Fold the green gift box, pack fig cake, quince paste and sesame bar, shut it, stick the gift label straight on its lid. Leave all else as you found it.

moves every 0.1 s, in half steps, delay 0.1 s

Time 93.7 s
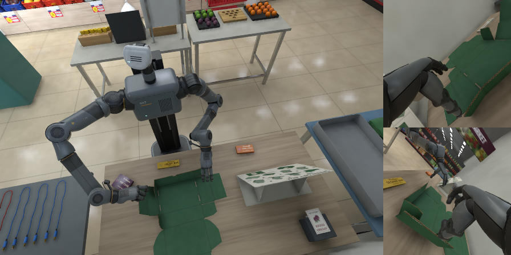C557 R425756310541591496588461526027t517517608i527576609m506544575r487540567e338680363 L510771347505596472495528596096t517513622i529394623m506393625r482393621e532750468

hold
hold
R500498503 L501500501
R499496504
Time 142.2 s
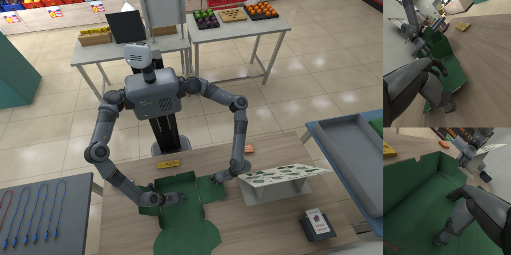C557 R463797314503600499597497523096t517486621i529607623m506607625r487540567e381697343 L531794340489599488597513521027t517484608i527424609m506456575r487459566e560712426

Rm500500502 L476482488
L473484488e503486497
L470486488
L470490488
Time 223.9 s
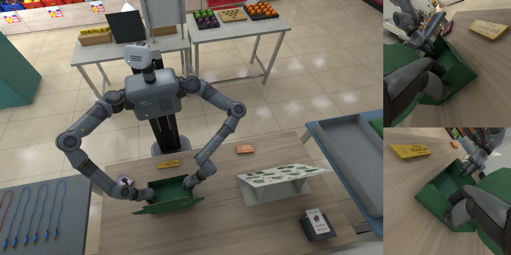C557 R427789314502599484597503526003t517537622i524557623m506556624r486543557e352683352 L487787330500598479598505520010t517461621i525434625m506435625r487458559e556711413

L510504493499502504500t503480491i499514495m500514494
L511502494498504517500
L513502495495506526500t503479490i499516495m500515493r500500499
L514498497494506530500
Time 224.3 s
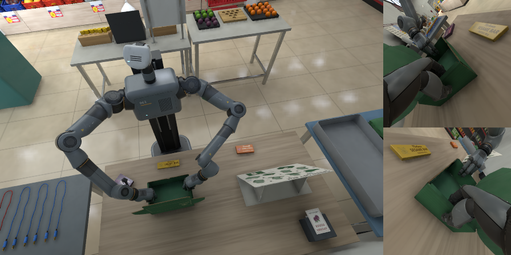C557 R427789314502599484597502526003t517537622i524557623m506556624r486543557e352683352 L488787329492597478598512517009t517460621i525434625m506435625r487458558e556712414

L514496497494506533500t504479490i499517494m500517492r500500499
L513498495494506533500
L513498495494506530500t504480491i498519493m500519491
L511498497494504527500
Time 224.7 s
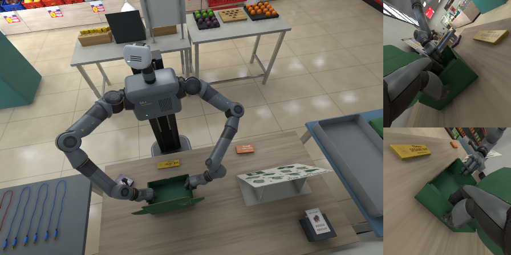C557 R427789314502599484597502526003t517537622i524557623m506556624r486543557e352683352 L488787330469592474593534512007t517457619i525433625m506433625r487458558e555719419

L508498497495502520500
Lt504483493i498521493m500521490r500499499
hold
hold
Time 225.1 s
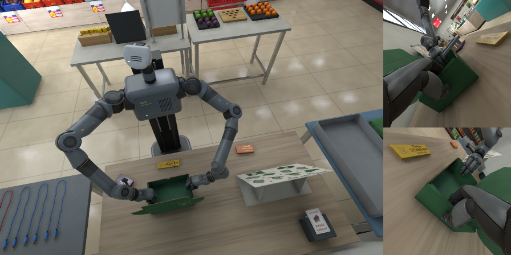C557 R427789314502599484597502526003t517537622i524557623m506556624r486543557e352683352 L489787330460588473589544509007t517456619i525432625m506433626r486457557e553725421

L504498496501498493500
L501498496505496480500e515462487
L500498494506494470500
L500498494506492467500
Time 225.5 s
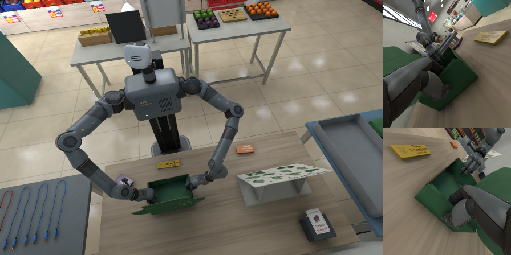C557 R427789314502599484597502526003t517537622i524557623m506556624r486543557e352683352 L489787330470592475593534512007t517457620i525433625m506434626r486457556e554721420

L498498496506492467500
L500500494506492470500t504480490i499518493
L500502494506492470500
L500502494508492469500
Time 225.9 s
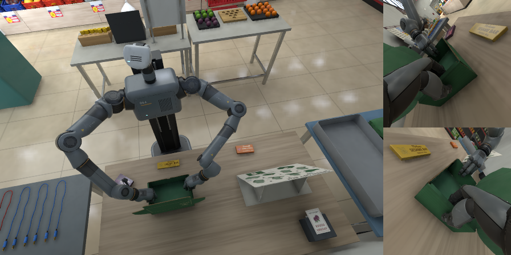C557 R427789314502599484597502526003t517537622i524557623m506556624r486543557e352683352 L488787329494597478598510518007t517459621i525435625m506436625r486457556e556711414

L503502494505494477500
hold
Lt504477489i499514495m500516492
L507504496
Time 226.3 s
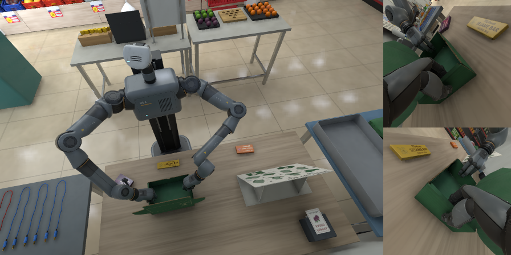C557 R427789314502599484597502526003t517537622i524557623m506556624r486543557e352683352 L488787329507598481598497521007t517460621i525436624m506437624r486457556e555708410

hold
L507508493508500500500t504482492i499512496m500514493
L507512490520500502500t503485494i499510497m500512494
L508518488527498504500t503487495i499509497m500511495
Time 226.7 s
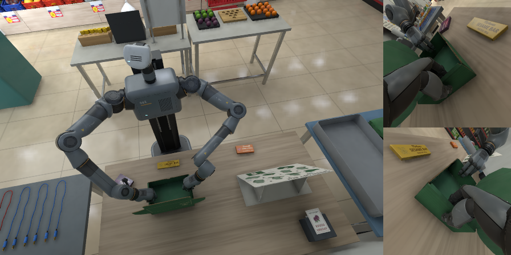C557 R427789314502599483597502526003t517537622i524557623m506556624r486543557e352683352 L488787329506599484598497521007t517460621i525436624m506437624r486457556e555708410

L510524490528498505500t502488496i499508498m500510496
R497524497 L510528490520500502500t502489496m500509497
R496526496 L510532493t501488495m500507498
L510536493506498500500i500506498m500506499
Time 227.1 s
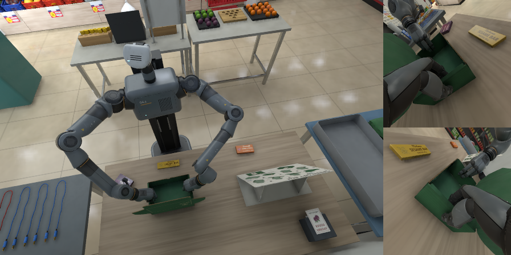C557 R427789314502599483597502526003t517537622i524557623m506556624r486543557e352683352 L488787329503600498598497520007t518462622i525438624m506438622r486457555e551709404

L511538494t501488495
L511538494m500505499
R496528496 L511540494t501488496
Li500504499
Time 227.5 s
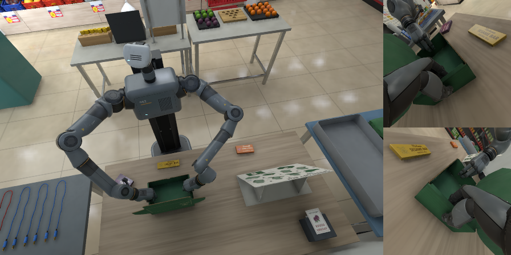C557 R427789314502599483597502526003t517537622i524557623m506556624r486543557e352684352 L487788329504600497598497520007t518463622i525439623m506439623r486457555e550710404

hold
hold
L513540495
R496530496 Lt501486495i500504499r500500502
